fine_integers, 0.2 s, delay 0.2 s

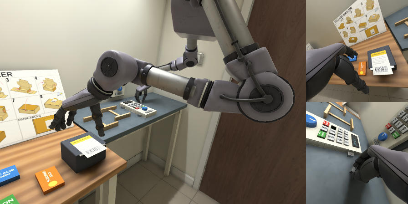R 326 -507 24, 0 0 -100, 80 61 0, 16, tips 15 30 125, 22 61 126, 5 61 126, -11 40 66, -27 38 59. L 260 300 188, 0 0 -100, -100 0 0, 96, tips 15 12 123, 26 -105 124, 5 -106 125, -16 -106 122, -40 -102 103. Base. Camera -12 673 443, 19 -93 -32, -96 -24 13
32552,-50695,2379,13926,28133,-10,1581,1505,3020,12483,2170,6124,12556,500,6077,12551,-1129,3984,6561,-2708,3777,5921,25999,29981,18794,22216,-22211,2,9600,1504,1200,12308,2592,-10544,12443,500,-10621,12529,-1612,-10634,12168,-3973,-10204,10317,0,0,0

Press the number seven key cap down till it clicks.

32438,-49576,4918,14940,27606,-79,12,1607,3851,12210,2172,5742,12453,500,5803,12434,-1133,3988,6094,-2708,3777,5622,25995,29989,18799,22218,-22209,-11,9600,1501,1197,12309,2592,-10542,12444,500,-10619,12530,-1611,-10633,12168,-3972,-10202,10318,2,7,2
